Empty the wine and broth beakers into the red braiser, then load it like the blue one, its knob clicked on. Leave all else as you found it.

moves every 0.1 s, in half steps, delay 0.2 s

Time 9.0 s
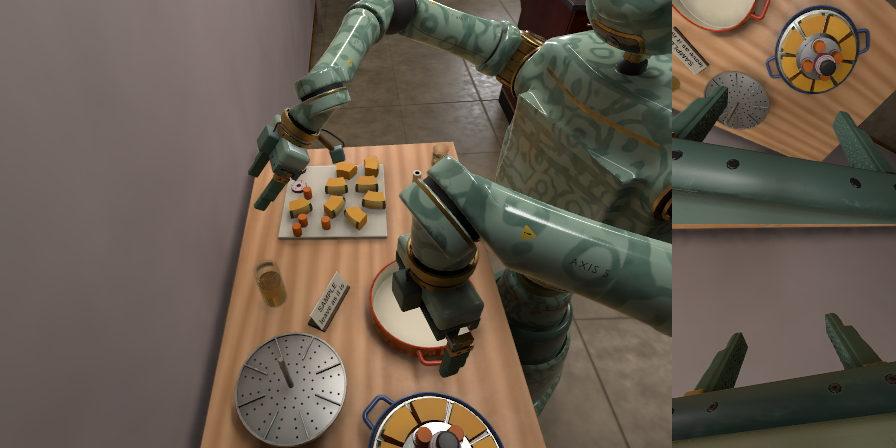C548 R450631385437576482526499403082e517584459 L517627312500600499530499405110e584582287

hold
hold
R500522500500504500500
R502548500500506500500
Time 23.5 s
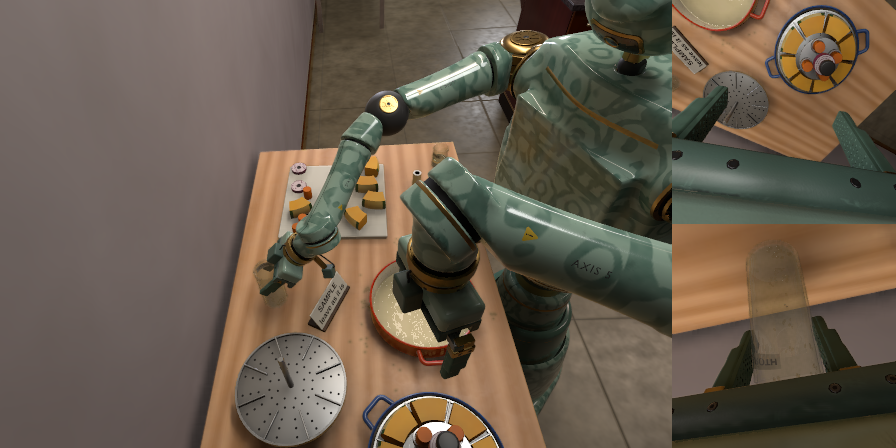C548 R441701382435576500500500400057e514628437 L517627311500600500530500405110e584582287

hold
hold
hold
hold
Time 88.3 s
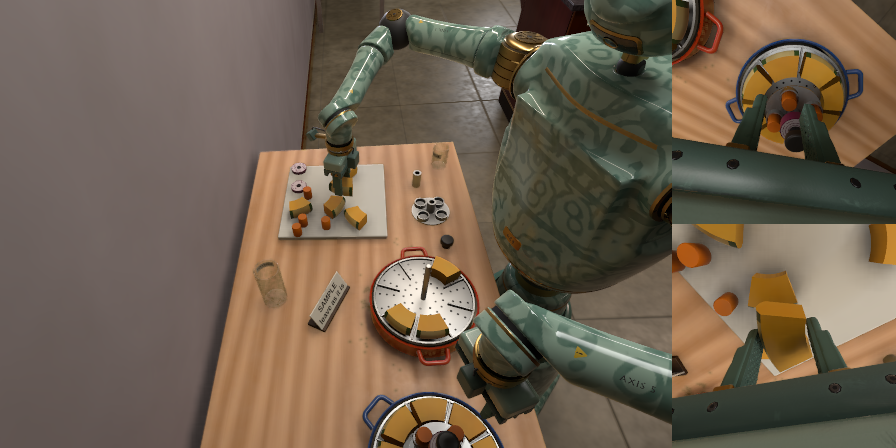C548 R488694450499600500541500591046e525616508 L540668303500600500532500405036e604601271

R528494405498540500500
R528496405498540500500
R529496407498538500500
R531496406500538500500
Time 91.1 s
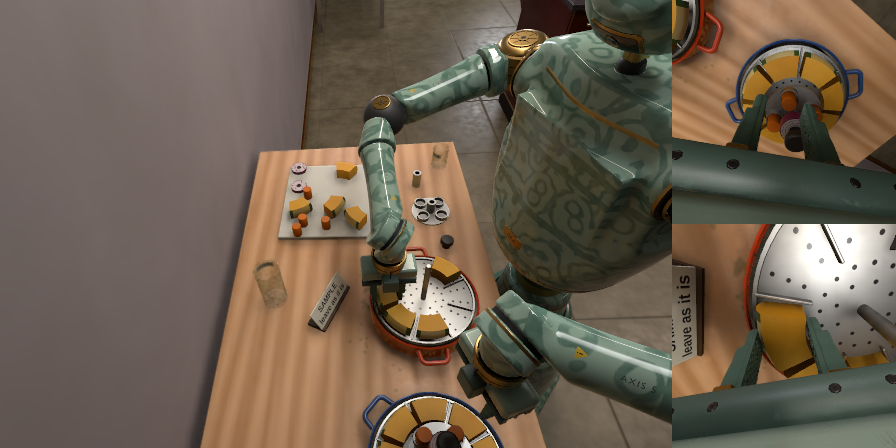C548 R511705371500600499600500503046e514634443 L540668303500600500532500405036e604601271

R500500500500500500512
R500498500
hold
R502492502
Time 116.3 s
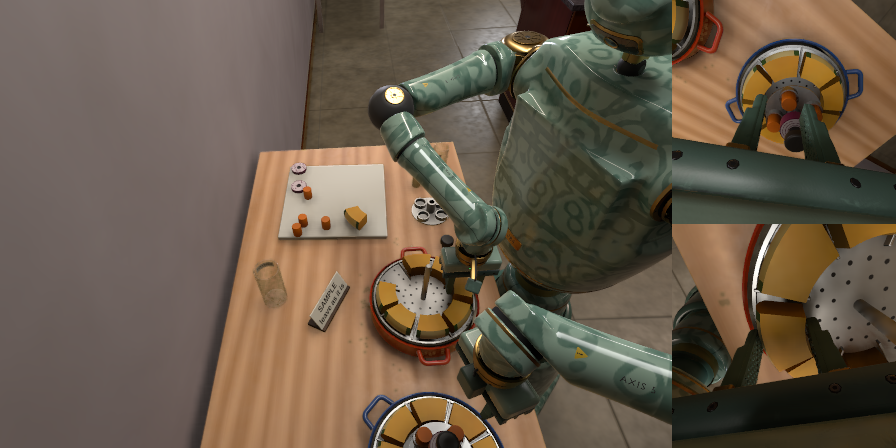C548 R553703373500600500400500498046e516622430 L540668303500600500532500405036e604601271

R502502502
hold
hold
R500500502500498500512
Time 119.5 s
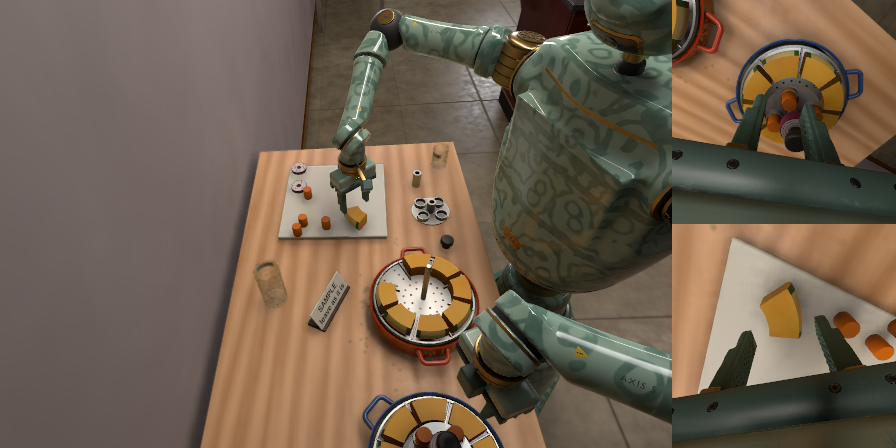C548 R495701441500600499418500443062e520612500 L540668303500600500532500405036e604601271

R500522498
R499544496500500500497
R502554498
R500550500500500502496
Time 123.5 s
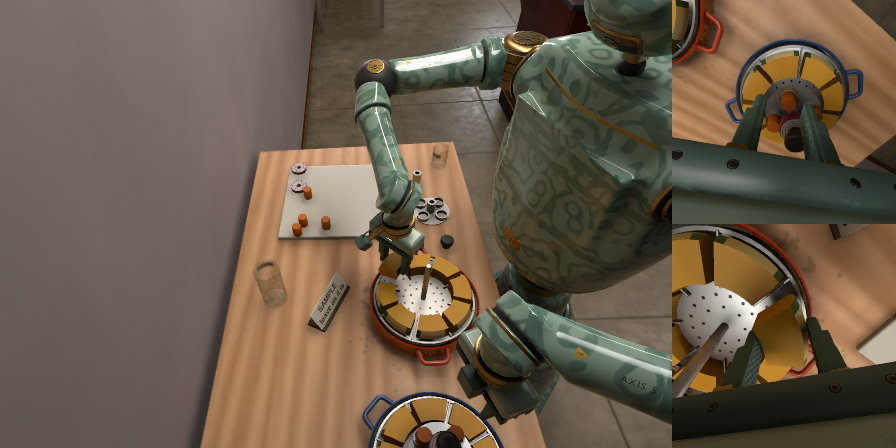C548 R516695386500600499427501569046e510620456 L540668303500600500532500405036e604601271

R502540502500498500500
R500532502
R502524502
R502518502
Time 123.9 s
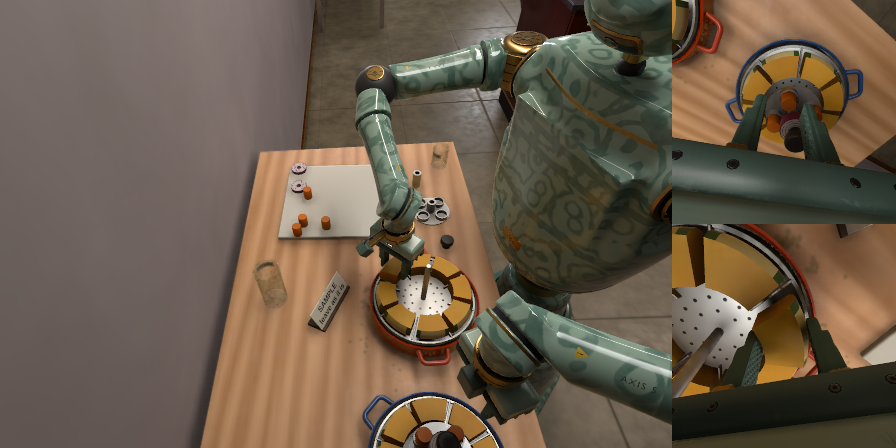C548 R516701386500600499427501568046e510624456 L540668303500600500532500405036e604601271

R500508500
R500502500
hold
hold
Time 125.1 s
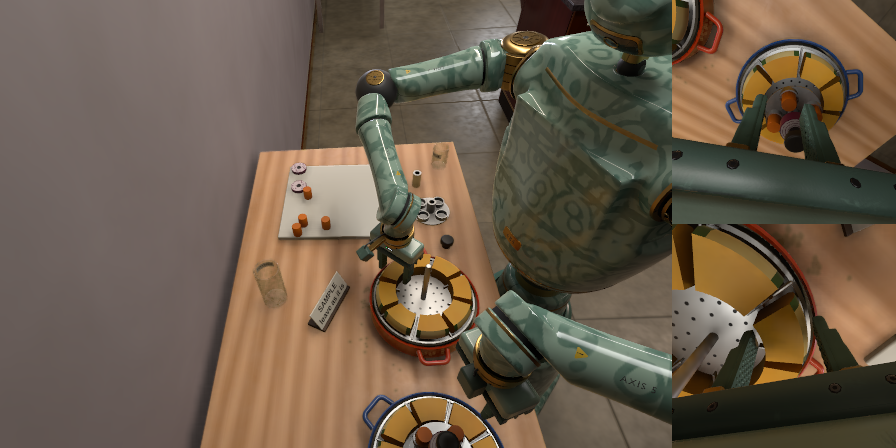C548 R517701386500600499427501568058e510623456 L540668303500600500532500405036e604601271

R521472570514502488500
R527484597518502483496
R531494611520502483500
R531500615520502483496
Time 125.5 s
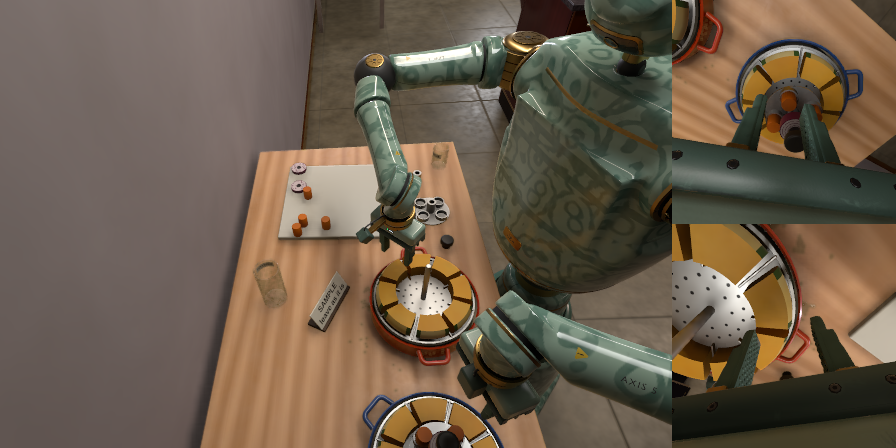C548 R519693394505600504427500568054e509619462 L540668303500600500532500405036e604601271

R534504616519502481500
R533504614519500481496
R531504615520500483500
R532506617522502483500
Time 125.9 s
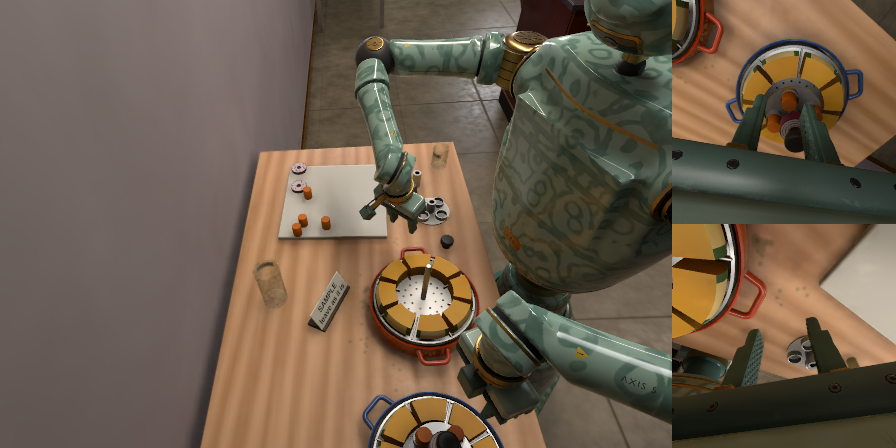C548 R525693418517597517428500570046e511617477 L540668303500600500532500405036e604601271

R534506616521502481500
R533506614519502481500
R533506614519502481500
R531508615520500483500
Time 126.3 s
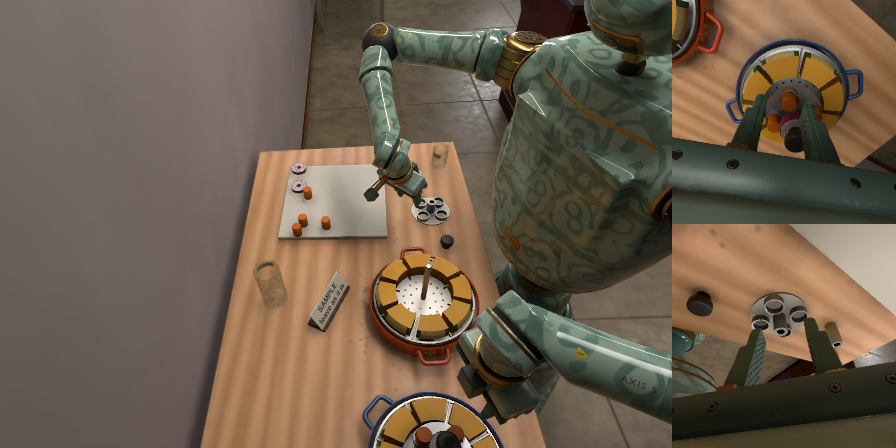C548 R532694441529591530429500570042e516615492 L540668303500600500532500405036e604601271

R531512613520500483500e537508559
R530516609520500483500e544526562
R526518591518500485500e540534553
R518518568515500490500e530526536
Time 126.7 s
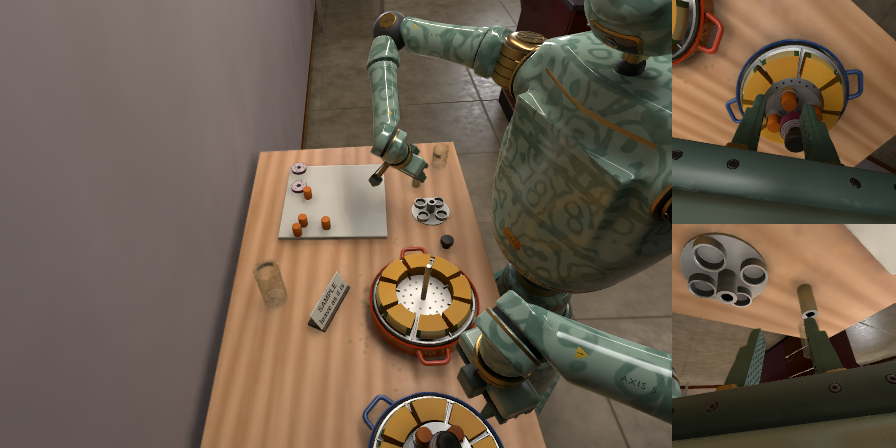C548 R538696465541582540429500571042e523615505 L540668303500600500532500405036e604601271

R510512539509500493500e512510514
R504504514504500497500e503500504
hold
hold
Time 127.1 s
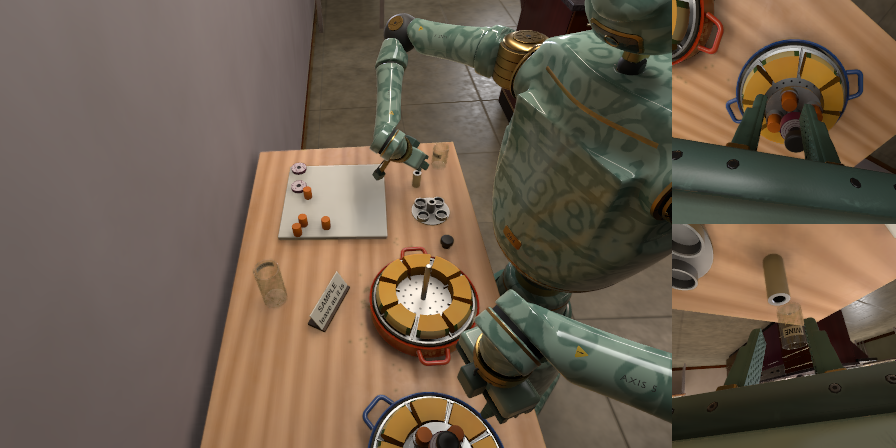C548 R542700480548574547430500571042e530620513 L540668303500600500532500405036e604601271

R500524500500500500497
R500548500
R500556500
R500550500500500500493
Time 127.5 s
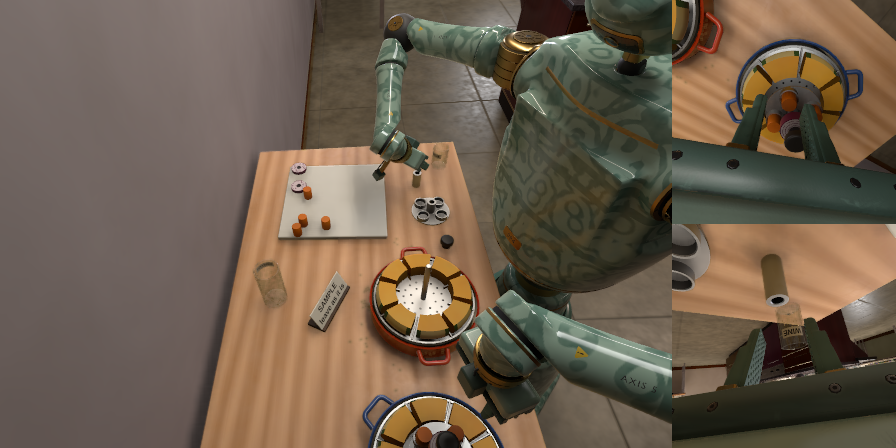C548 R542701480548574548430499571038e529621513 L540668303500600500532500405036e604601271

R500536500
R500520500500500500493
R500508500
R500502500500498500493
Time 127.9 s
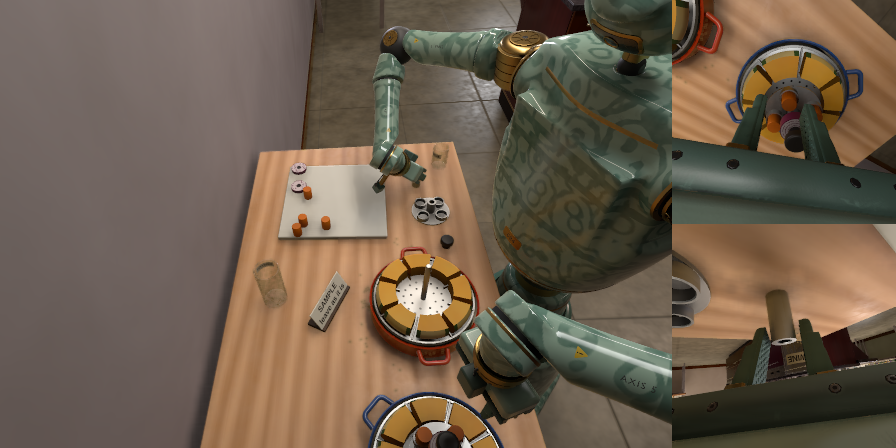C548 R542712480548573548430499571032e527627509 L540668303500600500532500405036e604601271

hold
hold
R500476500498502502490
R501452494498502502490
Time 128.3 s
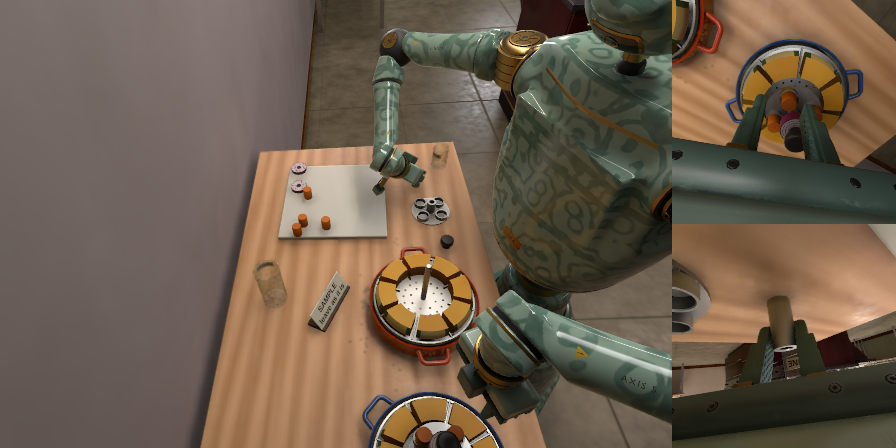C548 R542713480548573549429499571023e527627508 L540668303500600500532500405036e604601271

R500438470500506500490
R497438442502510498500
R494442418502514498500
R492448404500514500500
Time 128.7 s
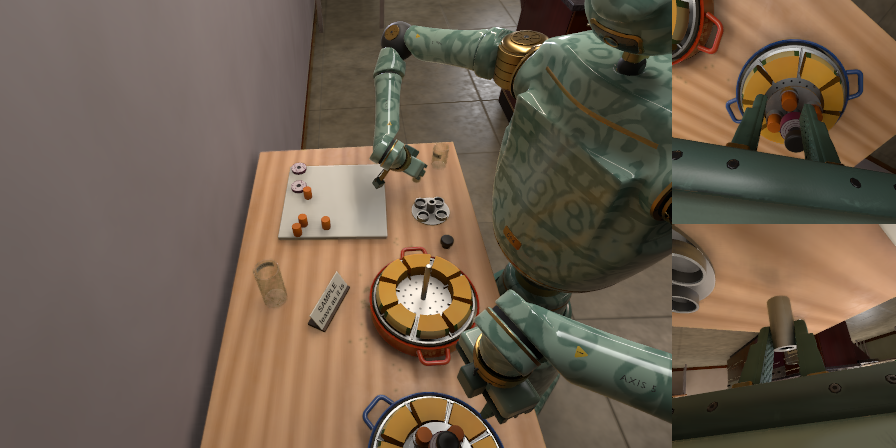C548 R542705477548574547431499572023e527624510 L540668303500600500532500405036e604601271

R493452398500514500500
R493454396500514498500
R493456396500516498500
R492456394498516500500
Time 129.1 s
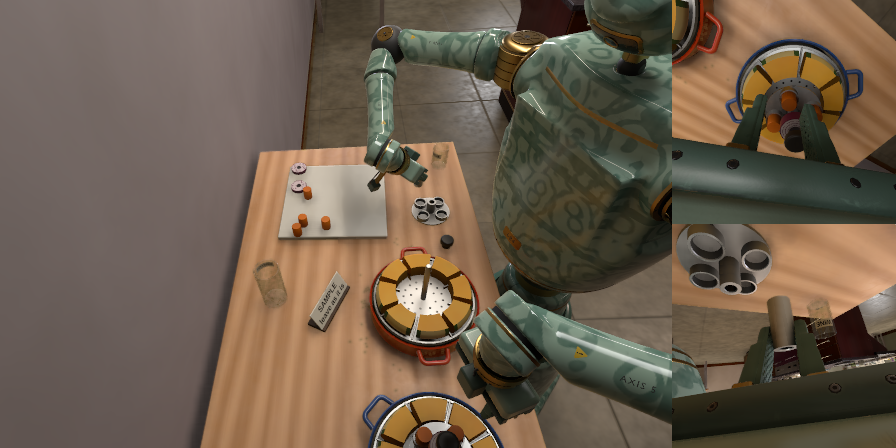C548 R540694458553574543438499578023e520622500 L540668303500600500532500405036e604601271

R492458392498516500500
R492458394500516500500
R492458392500516500500
R492458392500516500500
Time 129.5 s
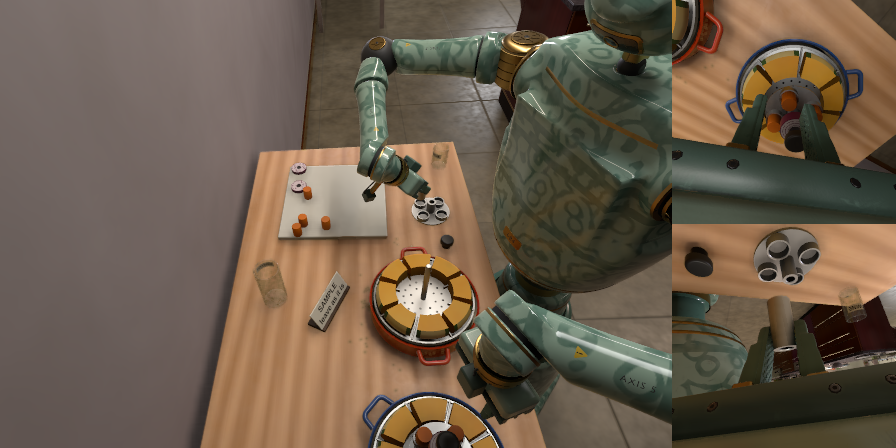C548 R539684436557574536447500585023e514622485 L540668303500600500532500405036e604601271

R492458392498516500500
R492460392498516500500
R490460392498516500500
R490460392500514500500
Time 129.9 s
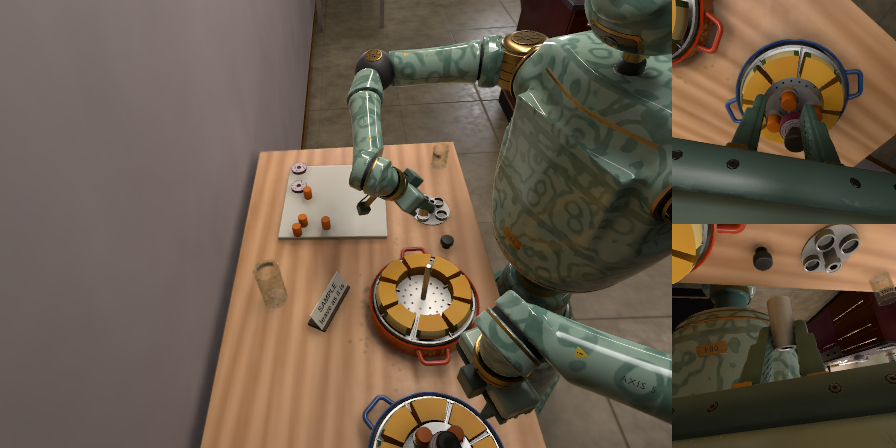C548 R537675414561573530456499590023e510622468 L540668303500600500532500405036e604601271

R490462392500514500500
R492464392498516500500
R491474400498516500500
R493488414498512502500
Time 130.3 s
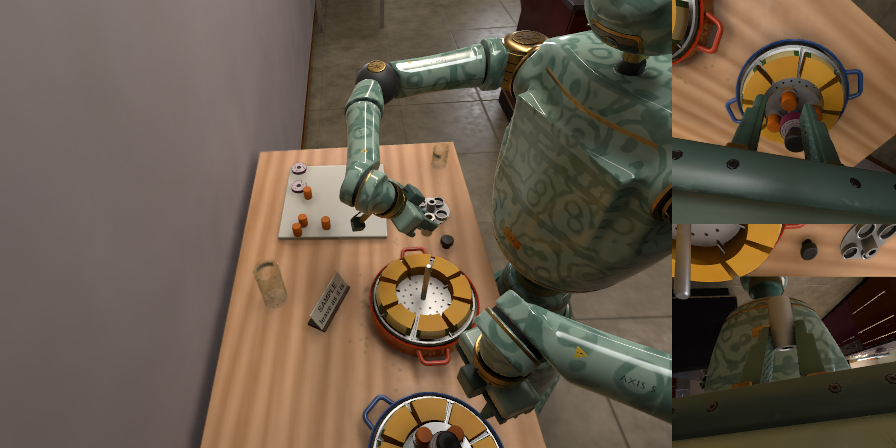C548 R535667391564573524465500594023e510619449 L540668303500600500532500405036e604601271

R496510444498508502500
R496526472498506500500
R497524492500504500500
hold
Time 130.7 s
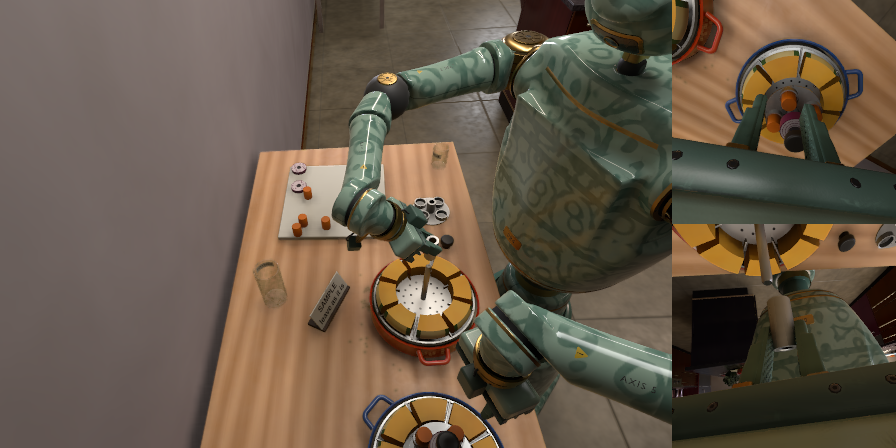C548 R533664374566573518473500596023e514618434 L540668303500600500532500405036e604601271

R500502500
hold
hold
hold
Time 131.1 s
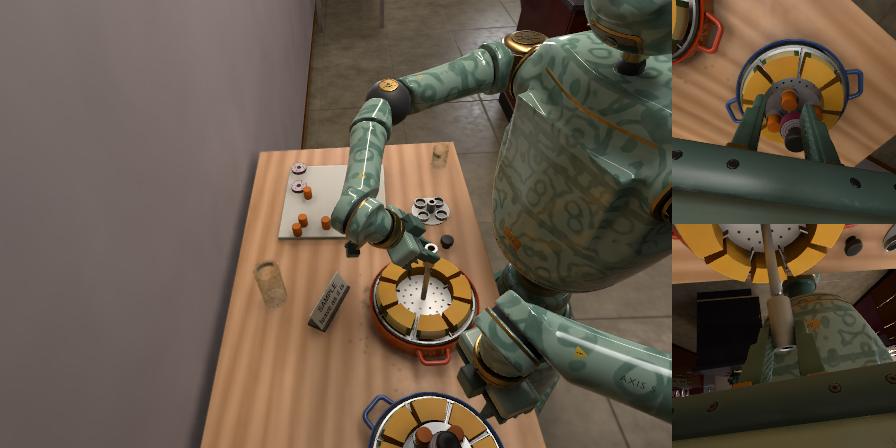C548 R533667373566573517475500597023e514620433 L540668303500600500532500405036e604601271

R500502502
R500504502
R500508502500500498500
R500510502
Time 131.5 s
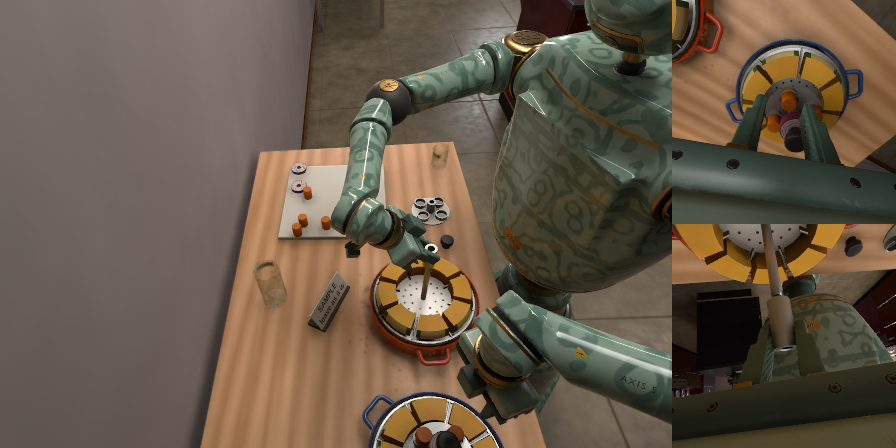C548 R533667373566573517475500597023e514620433 L540668303500600500532500405036e604601271

R502510502
R502510502
hold
R500504502
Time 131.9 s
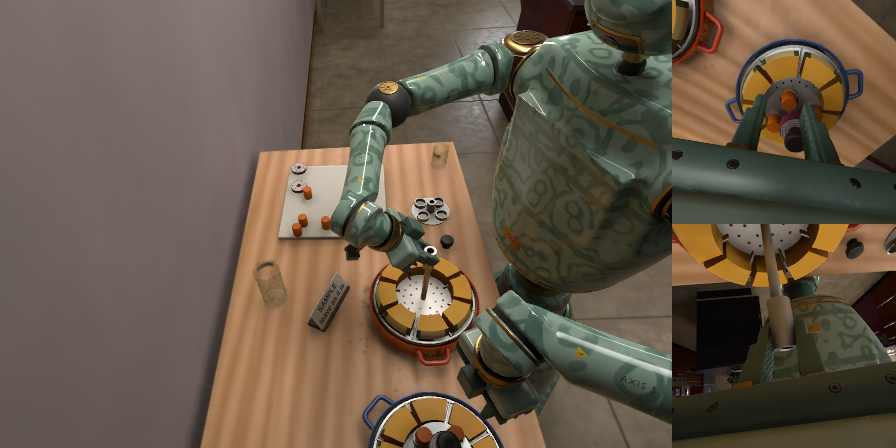C548 R533669373567573517475501597023e515621433 L540668303500600500532500405036e604601271

hold
hold
hold
R500520502
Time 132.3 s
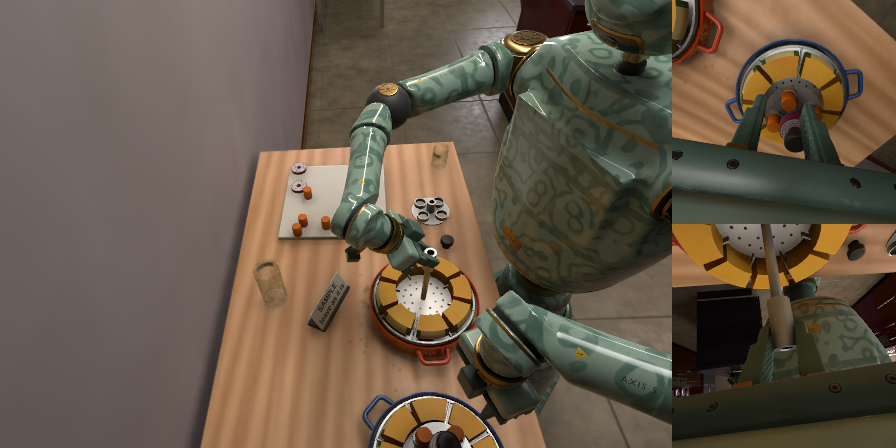C548 R533670373567573517475501597023e515622433 L540668303500600500532500405036e604601271

R500540502
R500554502
R500556502
R500558502
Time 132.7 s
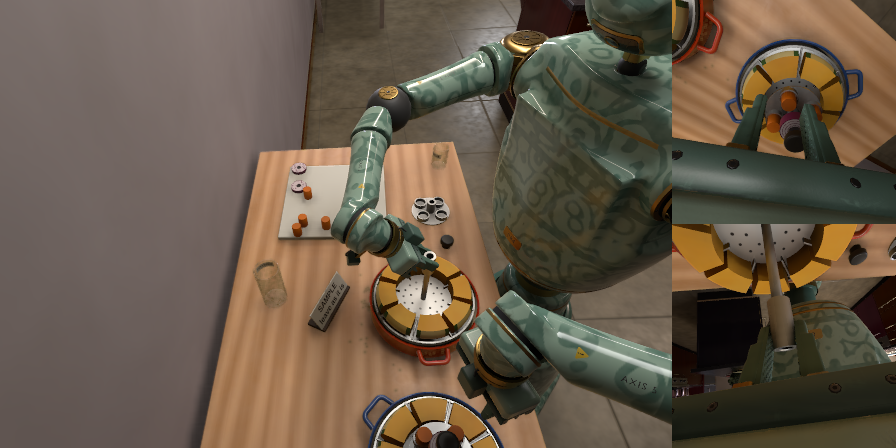C548 R533674373567572517475501597023e515624433 L540668303500600500532500405036e604601271

R500556502500498502500
R500558502
R501556504
R501550504
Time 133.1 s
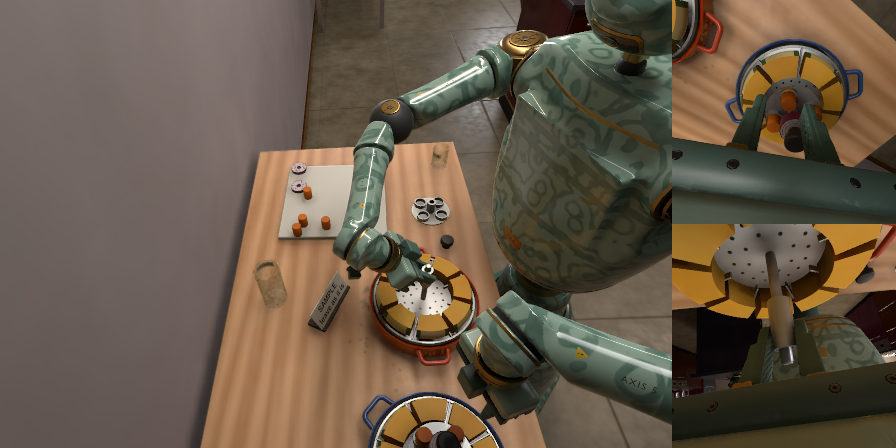C548 R533686373567573517475500597023e517631431 L540668303500600500532500405036e604601271

R500544502
R500534502
R500522502
R500510502
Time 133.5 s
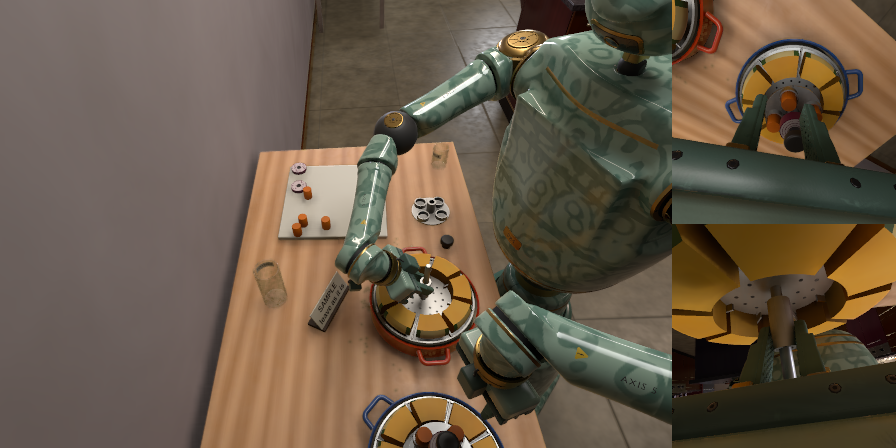C548 R533697373566573517475500597023e519636429 L540668303500600500532500405036e604601271

hold
hold
R500498502500500500513
hold
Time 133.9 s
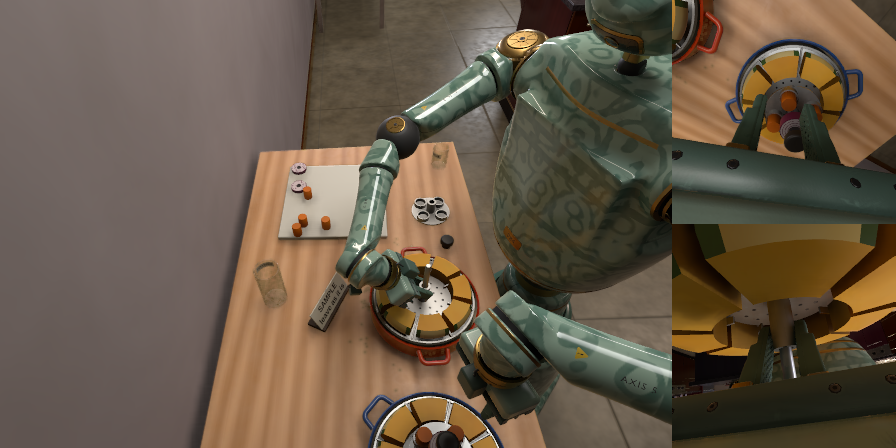C548 R533700373566573517474500597023e520638428 L540668303500600500532500405036e604601271

R498496500
R496492499
R487476496
R473460494
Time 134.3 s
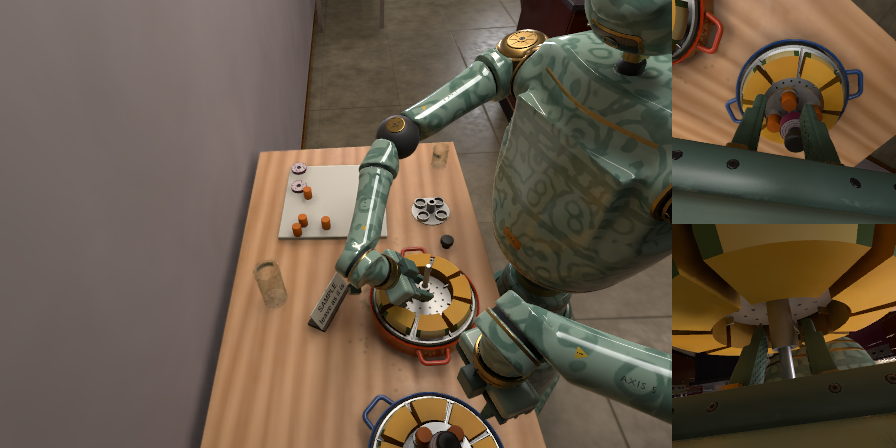C548 R533700373566573517474500597036e520638428 L540668303500600500532500405036e604601271

R462454502500500502500
R456462517501500504505
R446474544499500504500
R438484572497500507500
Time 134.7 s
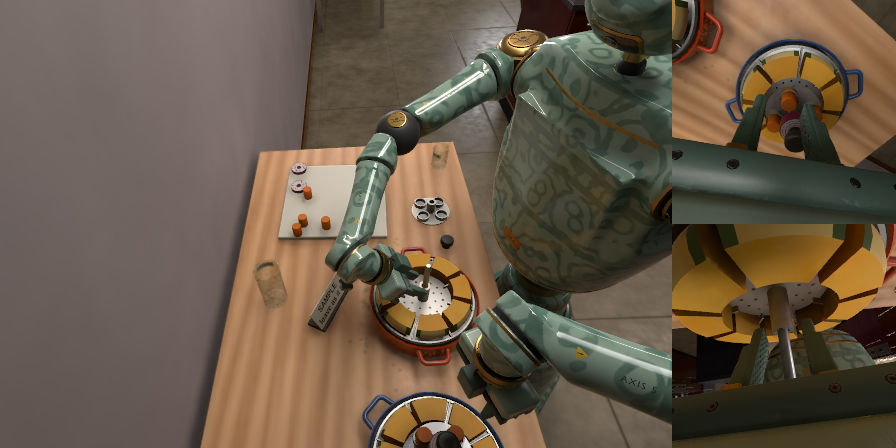C548 R526692373566574517474500597036e518631427 L540668303500600500532500405036e604601271

R441494594497500507500
R453502602499500506500
R467506606499500508500
R480508610499500508500e484496612
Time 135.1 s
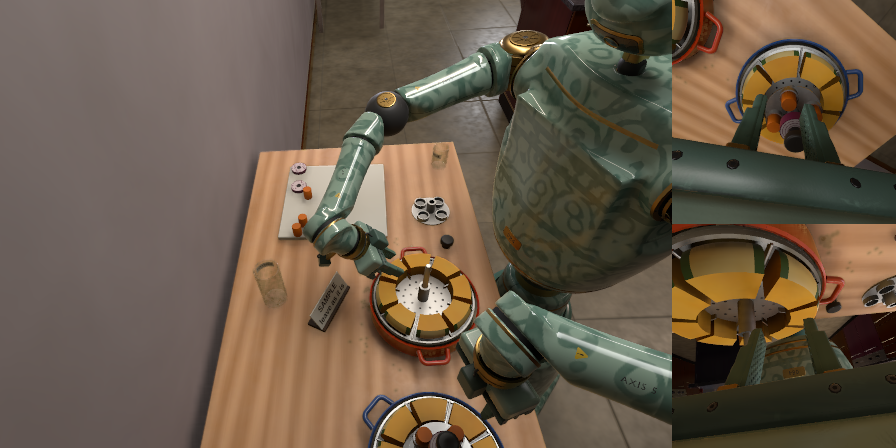C548 R516689386563576516475501597041e513628439 L540668303500600500532500405036e604601271

R496510612499500506500e493500616
R510512610499500506500e503500617
R526512607499500508500
R541512601499500508500
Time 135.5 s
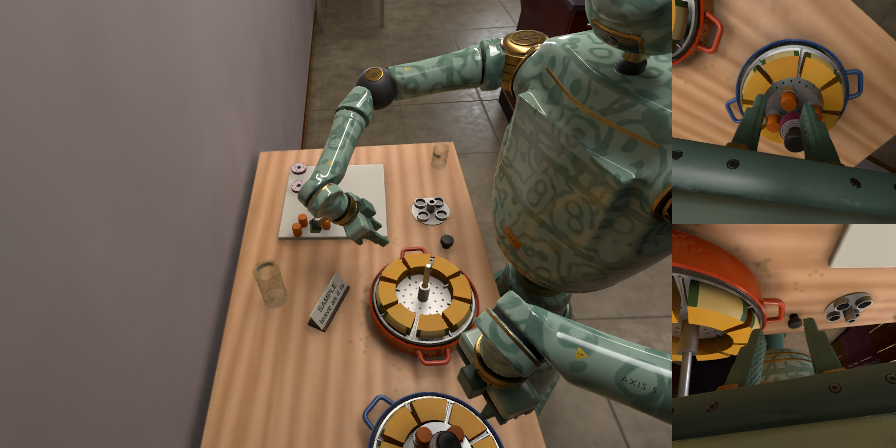C548 R511691408558580515475500597041e510626462 L540668303500600500532500405036e604601271

R559514594499500506500
R571516584499500506500
R582516575499498506500
R591516565499498506500
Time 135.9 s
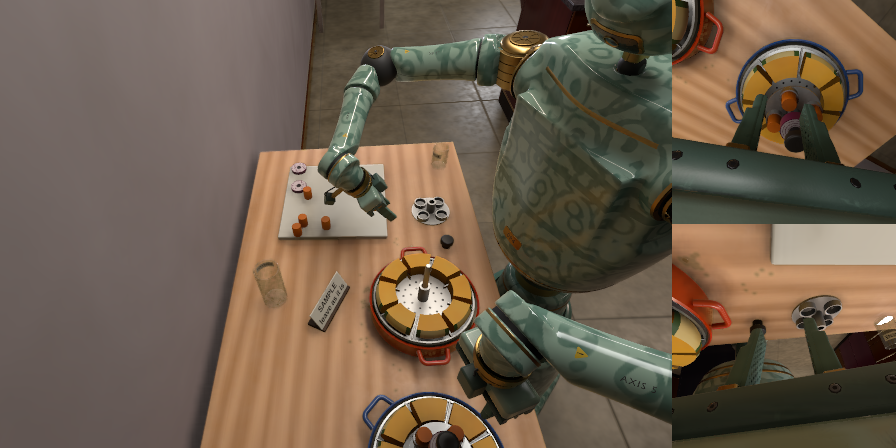C548 R519694430553584514475500597041e515626487 L540668303500600500532500405036e604601271

R593518557499500506500
R593520551499500506500
R577520543499500506500
R555520532499500504500
